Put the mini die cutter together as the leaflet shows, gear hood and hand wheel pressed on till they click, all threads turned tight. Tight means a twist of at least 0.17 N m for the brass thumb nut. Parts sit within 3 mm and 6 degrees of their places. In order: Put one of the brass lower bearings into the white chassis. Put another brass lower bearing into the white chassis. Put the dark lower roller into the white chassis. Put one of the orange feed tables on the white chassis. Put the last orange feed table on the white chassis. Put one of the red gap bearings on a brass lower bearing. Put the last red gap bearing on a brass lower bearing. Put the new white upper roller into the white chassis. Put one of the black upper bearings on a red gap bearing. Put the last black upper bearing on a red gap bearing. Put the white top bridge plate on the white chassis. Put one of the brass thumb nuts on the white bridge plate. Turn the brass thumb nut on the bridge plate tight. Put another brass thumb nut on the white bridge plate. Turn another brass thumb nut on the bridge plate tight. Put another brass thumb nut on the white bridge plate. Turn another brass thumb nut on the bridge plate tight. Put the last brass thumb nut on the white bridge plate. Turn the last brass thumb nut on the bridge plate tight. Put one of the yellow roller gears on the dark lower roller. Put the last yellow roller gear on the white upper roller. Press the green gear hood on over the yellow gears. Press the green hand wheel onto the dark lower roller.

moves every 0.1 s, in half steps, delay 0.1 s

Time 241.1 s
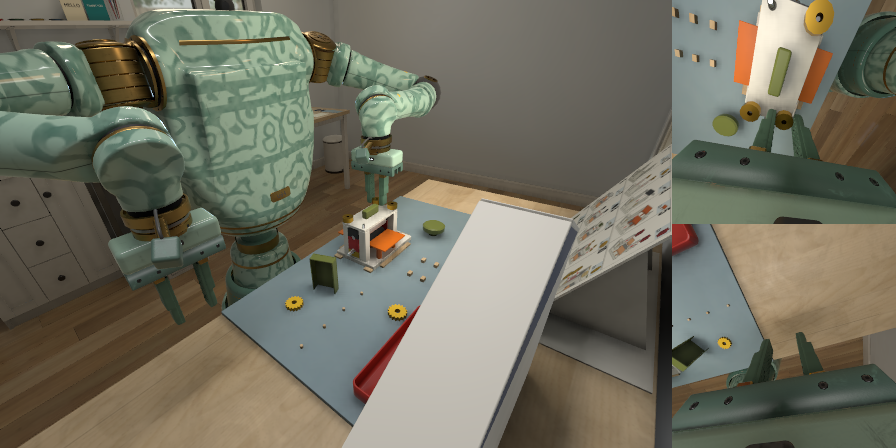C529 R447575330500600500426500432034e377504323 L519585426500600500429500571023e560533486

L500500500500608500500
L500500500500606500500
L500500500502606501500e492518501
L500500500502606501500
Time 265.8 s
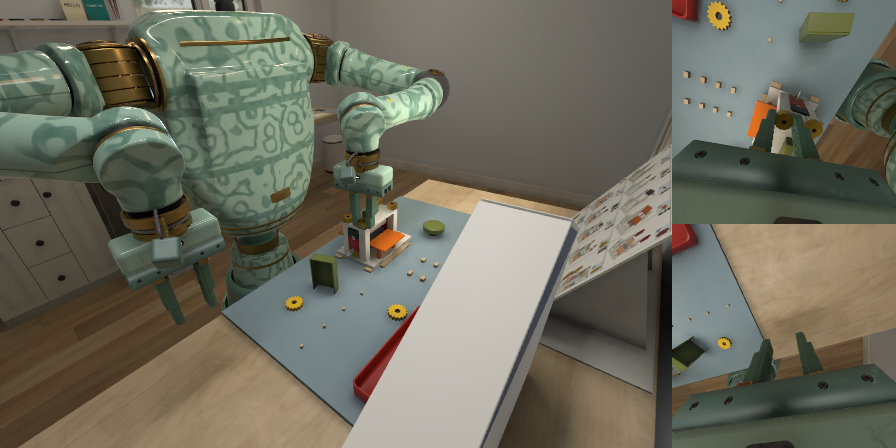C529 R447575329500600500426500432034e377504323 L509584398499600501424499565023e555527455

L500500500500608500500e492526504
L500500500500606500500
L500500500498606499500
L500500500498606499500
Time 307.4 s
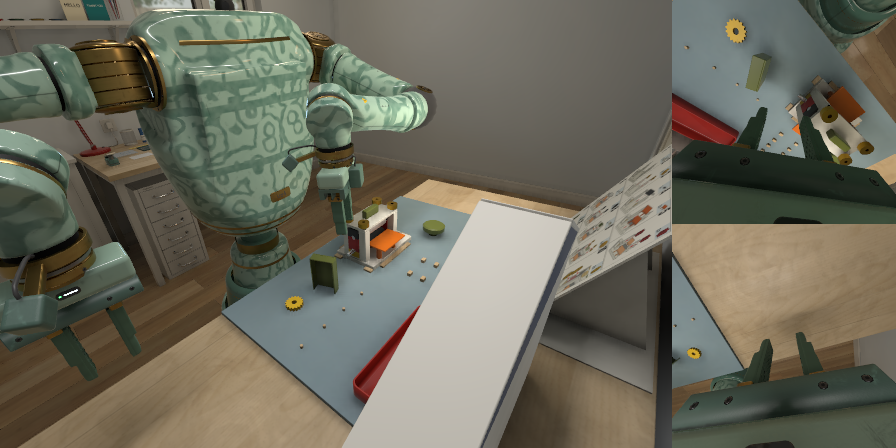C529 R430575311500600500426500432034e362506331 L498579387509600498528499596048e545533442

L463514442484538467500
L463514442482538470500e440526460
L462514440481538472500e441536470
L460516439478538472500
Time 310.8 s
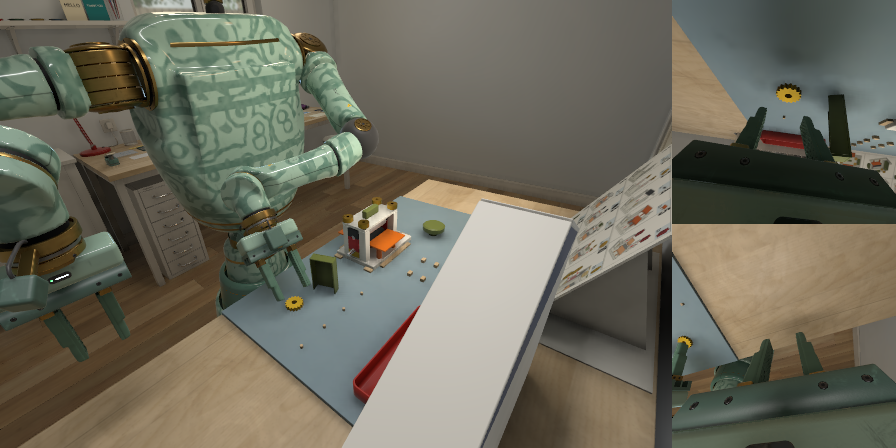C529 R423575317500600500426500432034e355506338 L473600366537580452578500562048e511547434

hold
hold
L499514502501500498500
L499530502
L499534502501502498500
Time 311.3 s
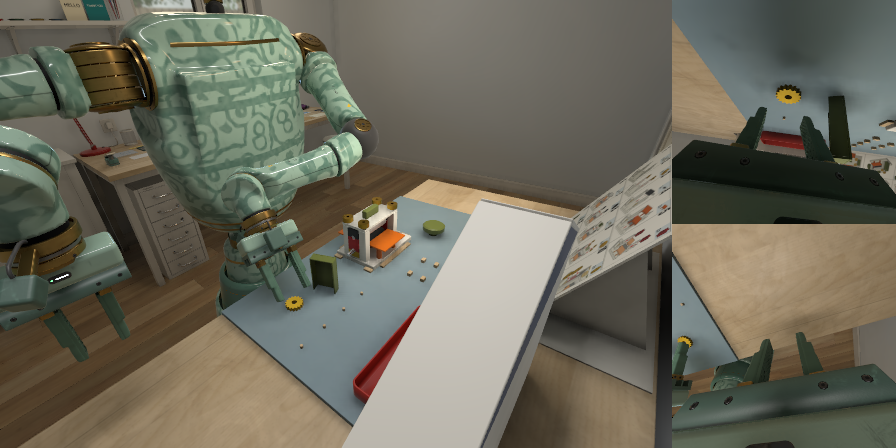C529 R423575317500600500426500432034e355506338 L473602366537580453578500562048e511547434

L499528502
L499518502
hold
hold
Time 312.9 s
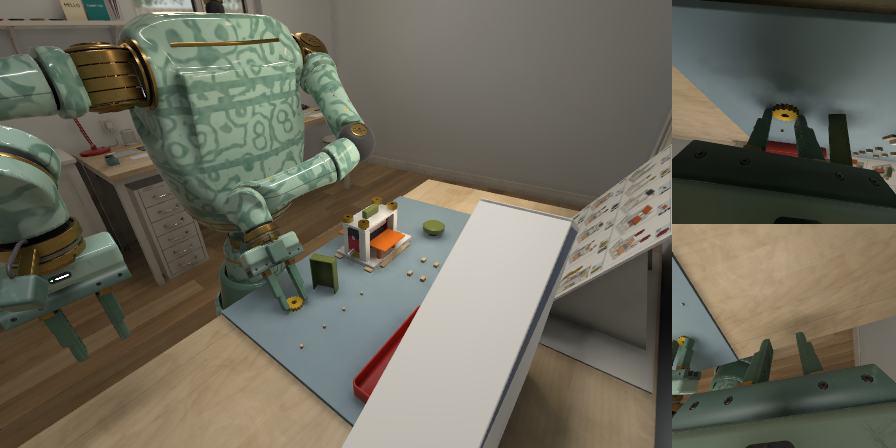C529 R423575317500600500426500432034e355506338 L472608366538580453579499561032e509549434

L505418506503494502500
L511410513505492503500
L516420516507490505500
L516440519507488507500e518478496
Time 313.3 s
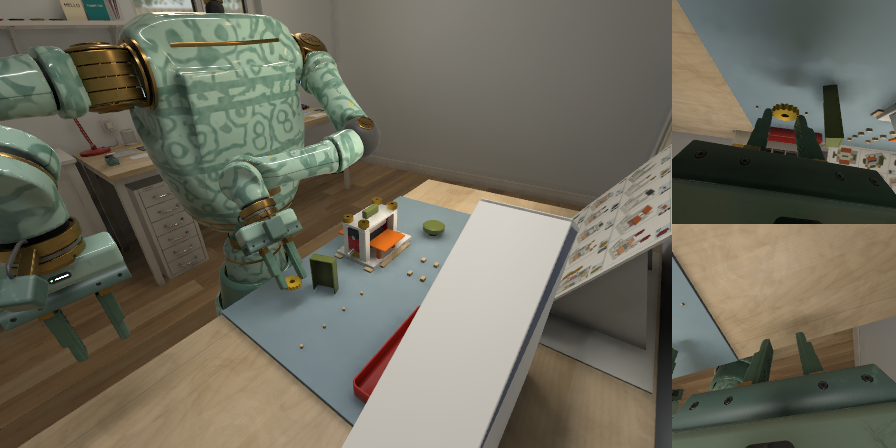C529 R423575317500600500426500432034e355506338 L474593368537581455577499564032e513545434

L520462524510484510500
L523480529512480511500
L532486541516474516500
L542486552518468523500
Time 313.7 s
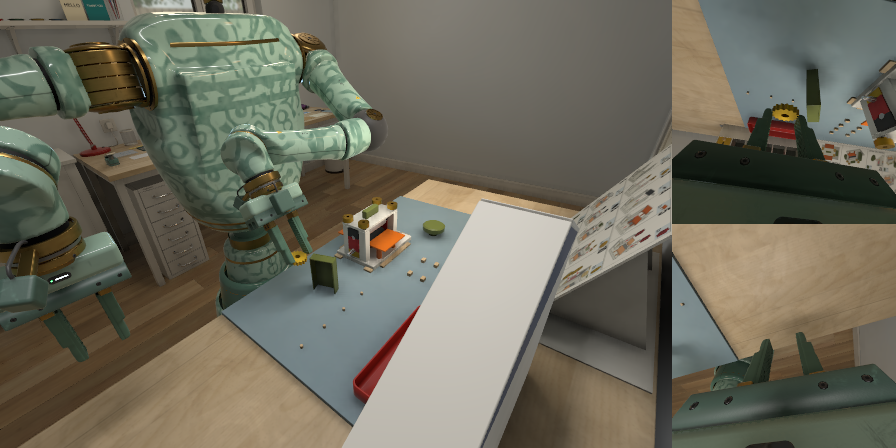C529 R423575317500600500426500432034e355506338 L478584372536587465570500571032e517542434

L547486558520462527500
L547486558521460530500
L546484560519460531500
L544482559516462533500
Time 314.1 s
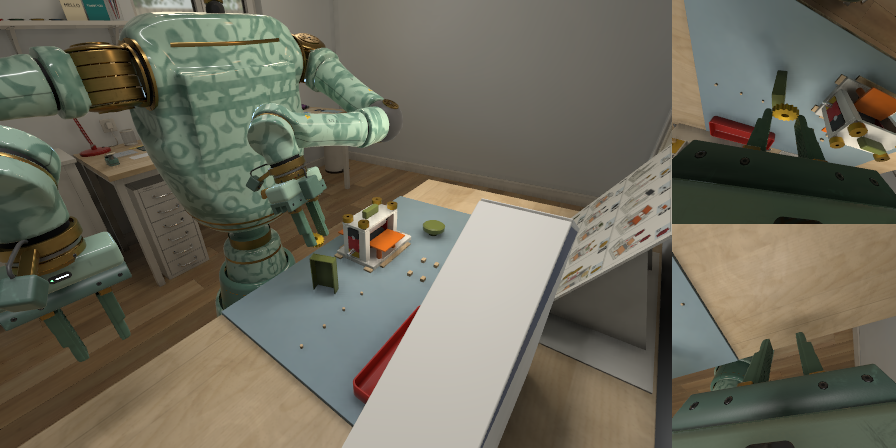C529 R423575317500600500426500432034e355506338 L487581383526596485550500586032e527538439

L540484554512464531500e554492556
L536486546510468527500e543498553
L528490537506474522500
L522492528504480518500
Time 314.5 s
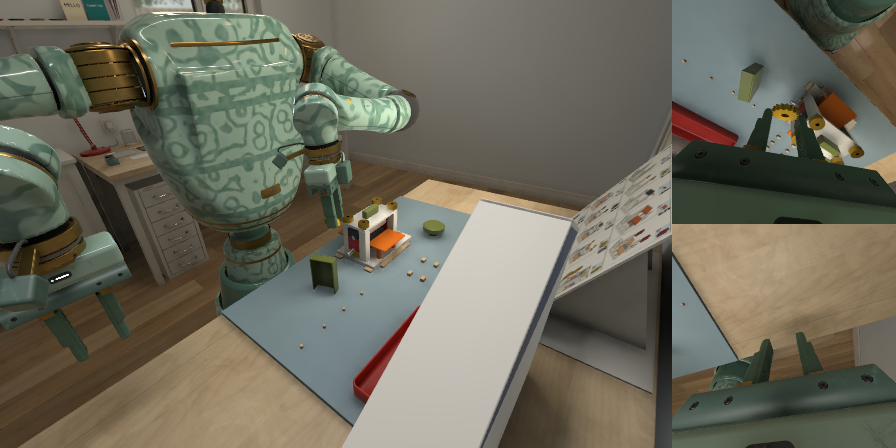C529 R423575317500600500426500432034e355506338 L495578394506600498527500596032e538535450

L524492532505478521500
L531492539504472525500
L538492547502466531500
L541492549500464534500
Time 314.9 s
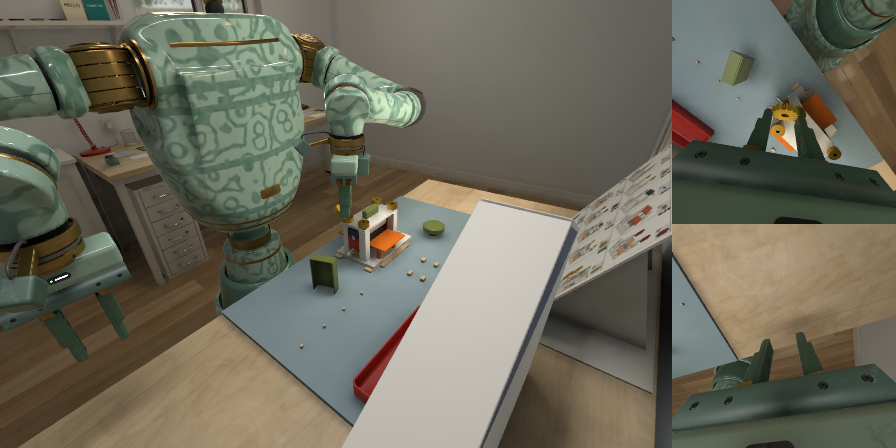C529 R423575317500600500426500432034e355506338 L501576401491600501510500600032e544536460

L542492552497462535500e520524606
L543494550496462534500
L539496545495466531500
L534498534493472527500
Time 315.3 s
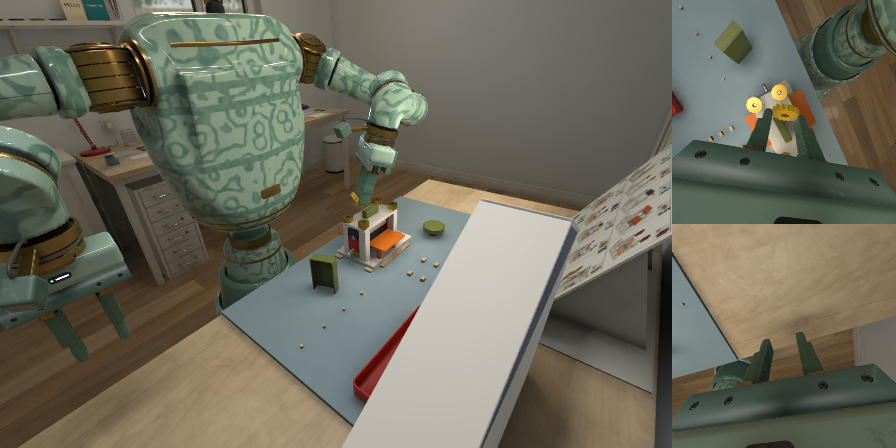C529 R423575317500600500426500432034e355506338 L510575411467594494482500598032e549540482

L526500526495478521500
L519500521496482516500
L517498517496484512500
L519500518493484513500
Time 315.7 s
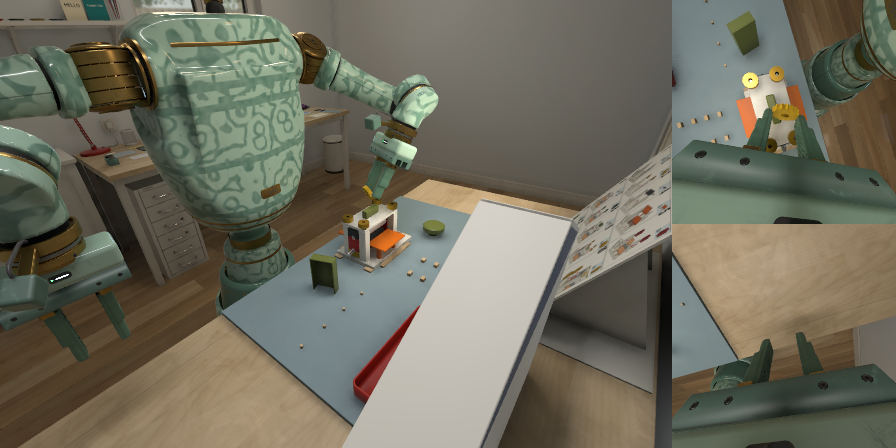C529 R423575317500600500426500432034e355506338 L516574417454587483465500594032e549542497

L526502526490480517500
L534506534488472523500
L541512539483466527500
L544518541480464528500e460506597
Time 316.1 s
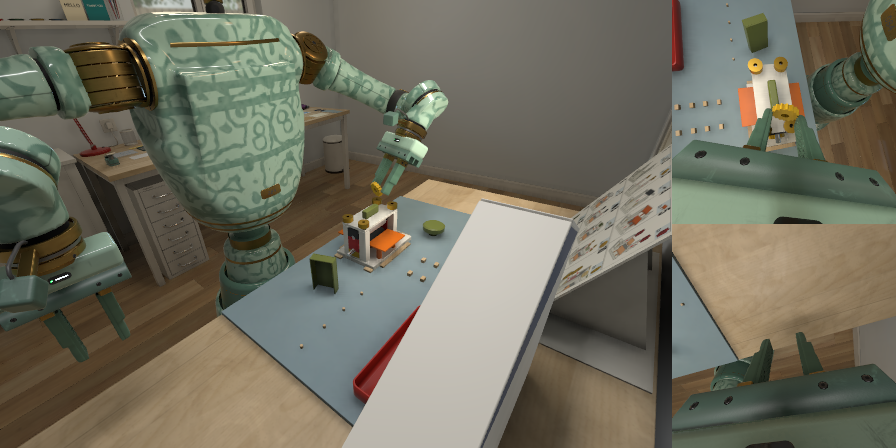C529 R423575317500600500426500432034e355506338 L521575422447579470451500587032e546542510

L547530541480466525500
L543540536482468522500
L531546525487476515500
L517544514493488507500
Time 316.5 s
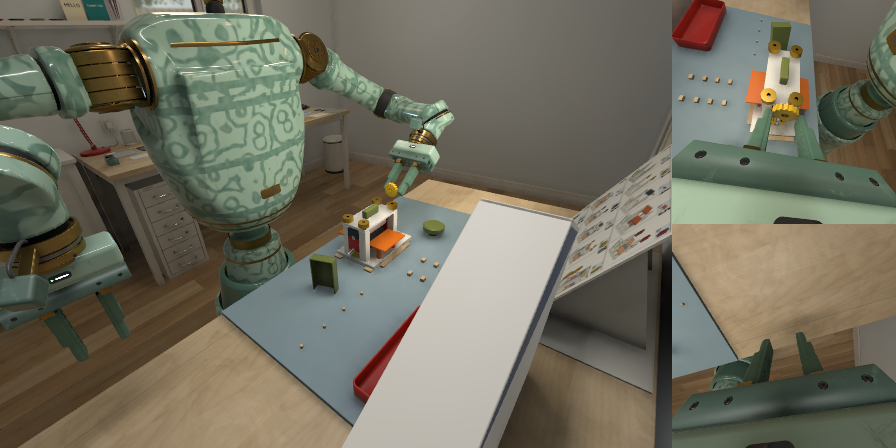C529 R423575317500600500426500432034e355506338 L531581430444563447431500572032e538543528

L505528506496496502500
hold
L498500499
hold
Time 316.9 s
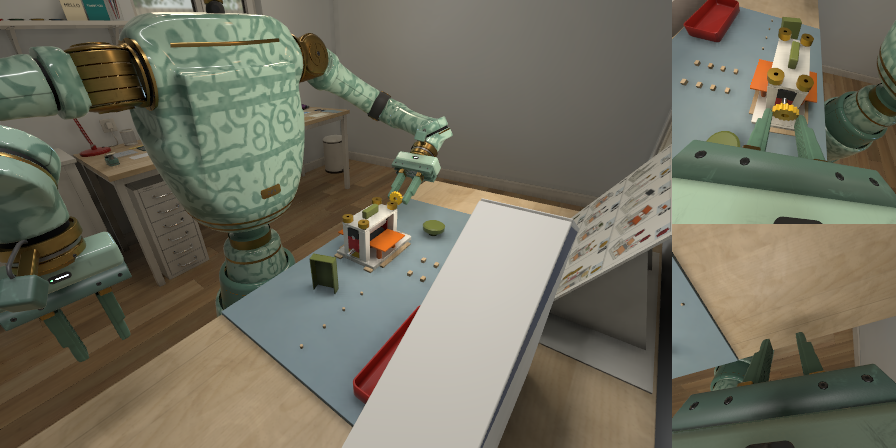C529 R423575317500600500426500432034e355506338 L533587432445559441427501568032e535545531

hold
hold
L497518498
L493534493500498500500
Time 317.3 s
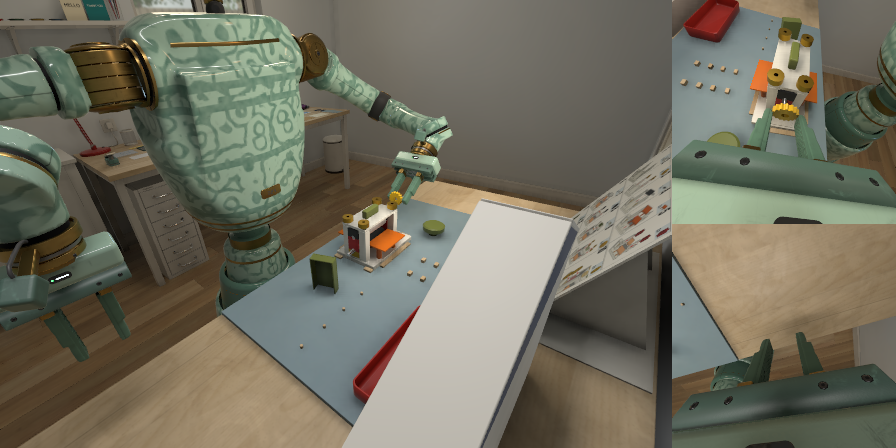C529 R423575317500600500426500432034e355506338 L533587432445560441427501568032e535546531

L489538487
L488528486503498500500
L488516489
L490504490
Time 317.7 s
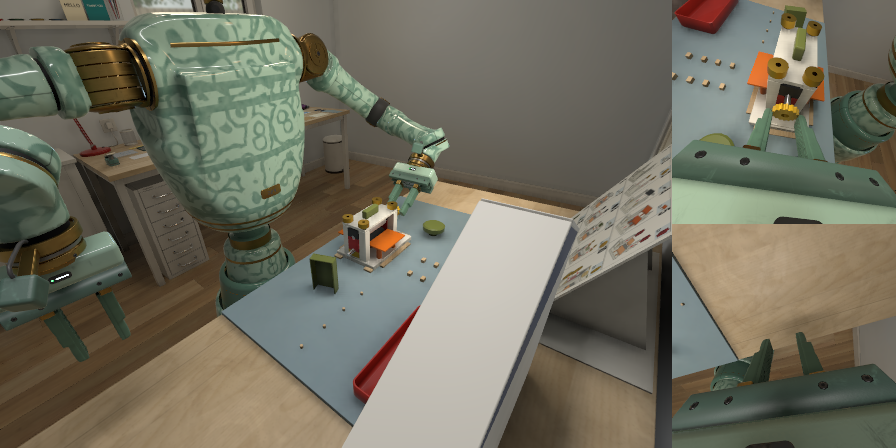C529 R423575317500600500426500432034e355506338 L531594429446560441426500568032e533550528

L490500490
L491498491
hold
L498500499
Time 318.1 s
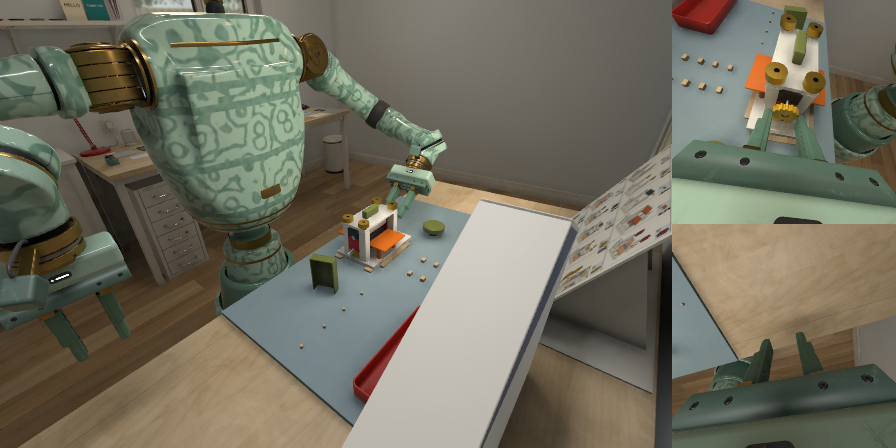C529 R423575317500600500426500432034e355506338 L529594428446560441426500568032e533551527

hold
hold
hold
L497498498
L493498495
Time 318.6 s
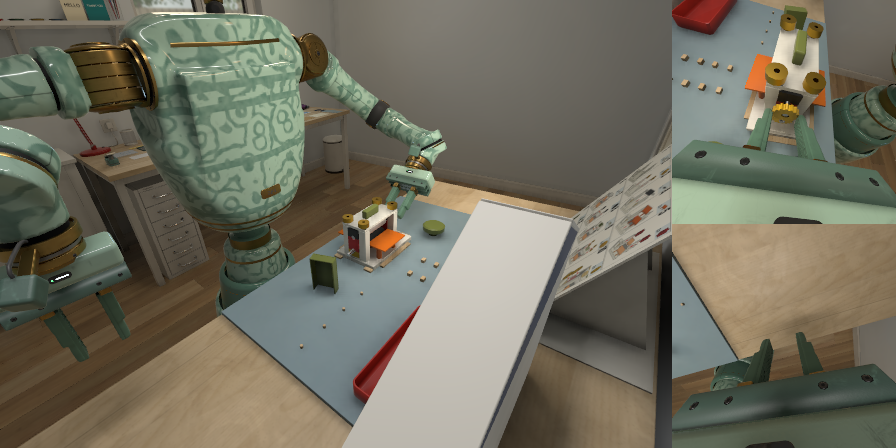C529 R423575317500600500426500432034e355506338 L529594428446560441426500568032e533551527

L491498491
L491500491
hold
hold
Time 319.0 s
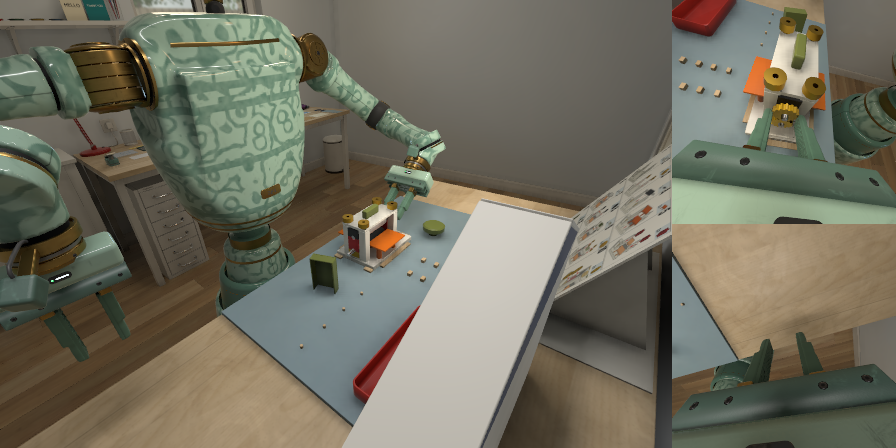C529 R423575317500600500426500432034e355506338 L528594426446560441426500568032e533552526

L499498502
hold
L500500500500500500510
hold
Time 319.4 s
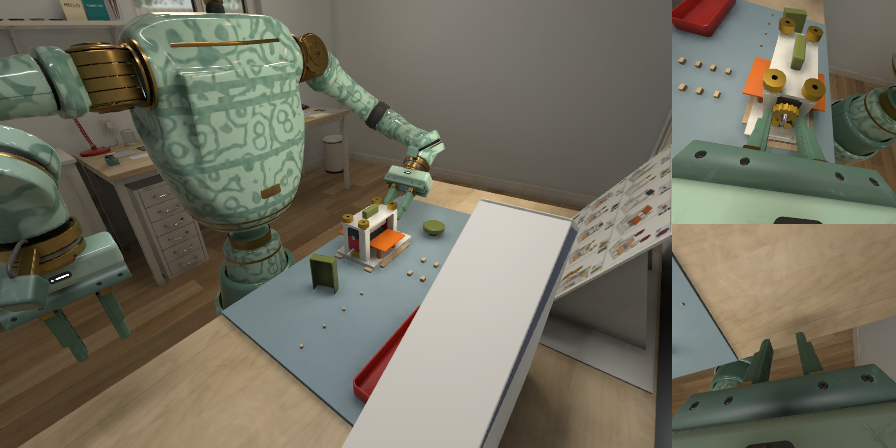C529 R423575317500600500426500432034e355506338 L527594426446560441426500567032e533552526

hold
L499498502
L500496503
L512486514
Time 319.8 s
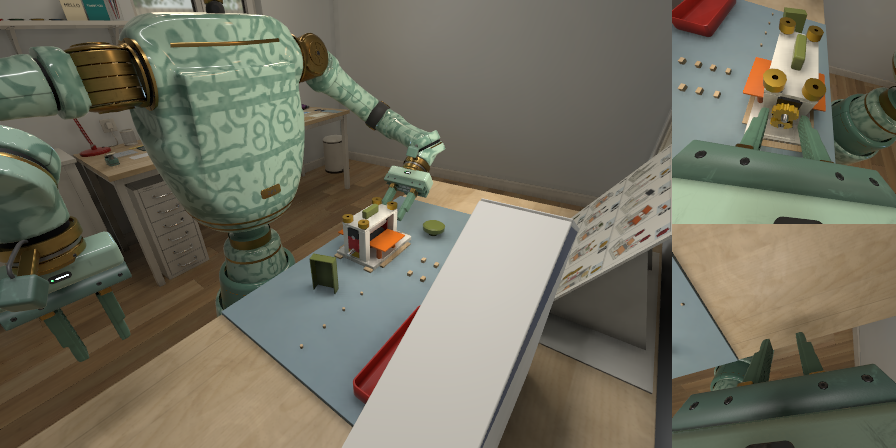C529 R423575317500600500426500432034e355506338 L527594426446560441426500568042e533552526

L521472522
L516450519
L504434508
L495436494502498497500
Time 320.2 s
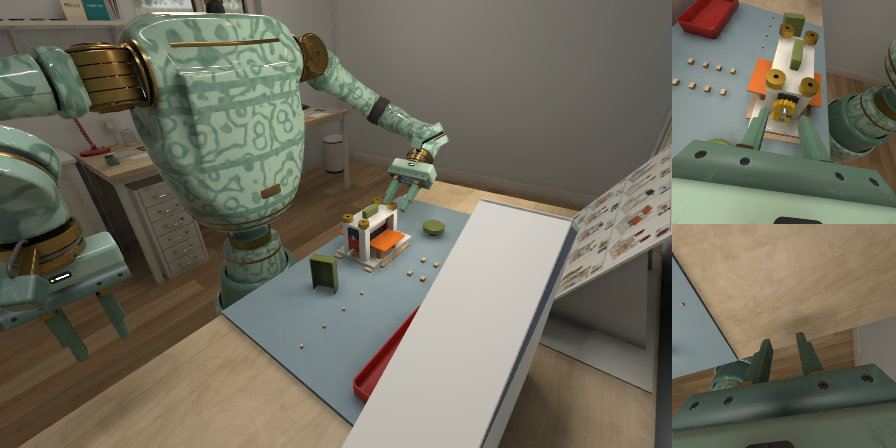C529 R423575317500600500426500432034e355506338 L530589429446560441426500567042e534548529

L487448483505496493503
L482464477507496493500
L477476471511496491506
L464486454518492486500
